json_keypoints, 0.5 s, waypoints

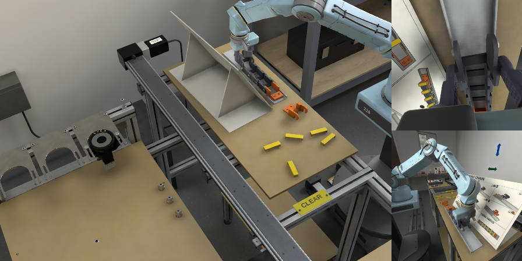R 423 -506 54, 5 -1 -100, -100 1 -5, 50. Base. Camera 1260 767 1272, -30 -62 -73, -86 50 -7
{"arm": {"points": [416.4, -505.1, 173.5, 458.0, -506.2, 55.6, 387.8, -505.3, 51.8]}, "base": [0.0, 0.0, 0.000]}

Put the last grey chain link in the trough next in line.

{"arm": {"points": [422.6, -505.5, 149.8, 453.6, -506.3, 30.0, 392.8, -505.7, 29.7]}, "base": [0.0, 0.2, 0.000]}
